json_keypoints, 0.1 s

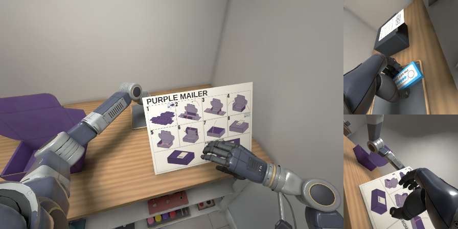R 368 -59 143, 37 65 -66, 2 70 71, 60, tips 15 10 124, 21 85 126, 4 85 125, -12 86 121, -27 87 109. L 650 194 25, 9 3 -100, -72 70 -4, 39, tips 16 -20 124, 21 -75 125, 4 -75 125, -13 -75 121, -28 -72 109. Base. Head 12 44. Camera 114 17 574, 70 15 -70, 21 -98 0
{"right": {"points": [323.3, -137.8, 222.3, 366.9, -87.7, 114.6, 368.9, -31.2, 171.6], "thumb": [15.3, 9.5, 124.3], "index": [20.7, 84.6, 125.6], "middle": [4.3, 84.8, 125.2], "ring": [-12.3, 85.8, 121.2], "little": [-27.3, 87.3, 109.3]}, "left": {"points": [638.9, 190.3, 144.8, 628.4, 214.9, 24.1, 671.0, 173.5, 26.6], "thumb": [15.9, -20.4, 124.3], "index": [20.6, -74.7, 125.3], "middle": [3.8, -75.0, 125.4], "ring": [-12.5, -75.0, 121.1], "little": [-27.9, -71.6, 109.1]}, "base": [0.0, 0.0, 0.000], "head": [0.209, 0.766]}

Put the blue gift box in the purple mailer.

{"right": {"points": [323.0, -137.7, 222.5, 366.6, -87.5, 115.0, 368.6, -31.2, 171.7], "thumb": [15.4, 9.3, 124.3], "index": [20.8, 84.9, 125.6], "middle": [4.3, 85.1, 125.2], "ring": [-12.3, 86.2, 121.1], "little": [-27.4, 87.3, 109.3]}, "left": {"points": [638.9, 190.3, 164.0, 633.8, 209.6, 43.6, 665.7, 178.7, 45.5], "thumb": [16.6, -40.2, 120.0], "index": [20.3, -63.0, 123.3], "middle": [4.1, -68.6, 124.2], "ring": [-12.3, -72.2, 120.5], "little": [-27.8, -71.5, 109.1]}, "base": [0.1, 0.3, 0.000]}
